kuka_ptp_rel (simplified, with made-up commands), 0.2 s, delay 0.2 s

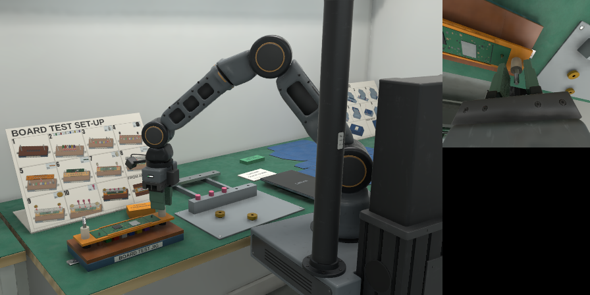R joints -51 30 101 0 50 12, 351 364 892, 0 0 -100, 64 -77 0, 27. Torso joints 452. Base. Camera -693 756 1322, 85 -47 -25, -48 -88 -1

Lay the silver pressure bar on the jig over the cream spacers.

PTP_REL {A1 2.60, A2 -1.25, A3 -1.39, A4 0.00, A5 2.59, A6 -5.43}
